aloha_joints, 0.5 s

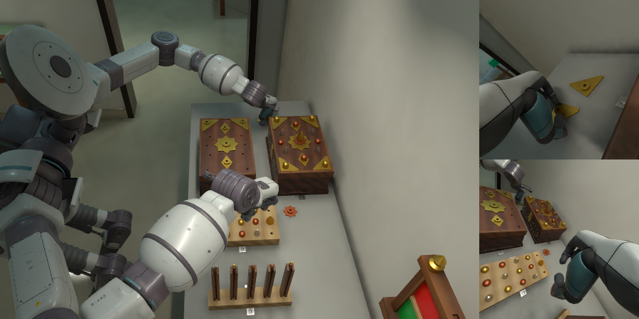R joints 157 63 -112 116 -83 54 -166, 699 -215 242, 0 0 -100, 78 63 0, 13, tips 24 34 133, 26 82 135, 9 54 93. L joints 114 57 -87 97 46 -91 101, 816 435 3, 0 0 -100, -50 -86 0, 13, tips 24 -34 133, 26 -81 134, 9 -54 93. Torso joints 290. Base. Camera 587 -807 1130, 6 66 -74, 100 -6 2
[1.986, 1.002, -1.521, 1.687, 0.808, -1.582, 1.762, 0.11, 0.024, -0.034, 0.133, 0.026, -0.081, 0.134, 0.009, -0.054, 0.093, 2.745, 1.100, -1.953, 2.028, -1.452, 0.936, -2.893, 0.11, 0.024, 0.034, 0.133, 0.026, 0.082, 0.135, 0.009, 0.054, 0.093, 0.290, 0.000, 0.000, 0.000]

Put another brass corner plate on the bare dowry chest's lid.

[1.988, 1.005, -1.515, 1.687, 0.812, -1.587, 1.753, 0.09, 0.024, -0.038, 0.133, 0.026, -0.079, 0.136, 0.009, -0.054, 0.093, 2.746, 1.100, -1.953, 2.028, -1.452, 0.937, -2.893, 0.11, 0.025, 0.034, 0.133, 0.026, 0.082, 0.135, 0.009, 0.054, 0.093, 0.289, 0.000, 0.000, 0.000]
